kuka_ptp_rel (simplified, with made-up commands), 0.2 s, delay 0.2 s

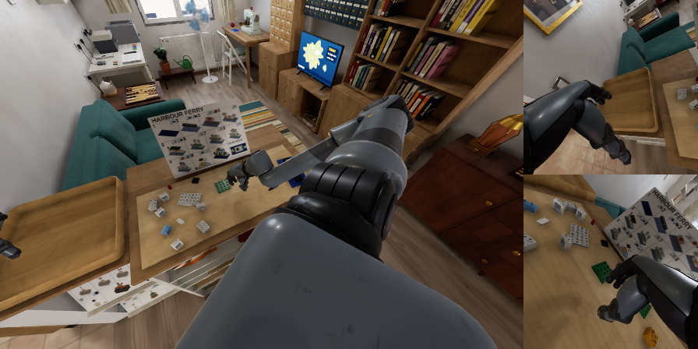R joints -25 87 -25 122 9 -31 78, 412 -387 89, -1 0 -100, 100 -7 -1, 46, tips 17 15 123, 26 78 125, 6 78 124, -13 40 67. L joints 48 39 -35 115 35 -99 55, 597 108 362, 0 0 -100, -100 0 0, 96, tips 17 13 122, 29 -106 123, 6 -107 125, -18 -107 121. Torso joints 808. Base. Head -58 51. Camera 91 -65 707, 34 -53 -78, -85 -53 0

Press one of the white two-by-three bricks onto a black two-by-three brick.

R: PTP_REL {A1 14.19, A2 0.65, A3 -12.60, A4 0.00, A5 10.50, A6 4.47, A7 -16.09}
R: GRIP(46.6)
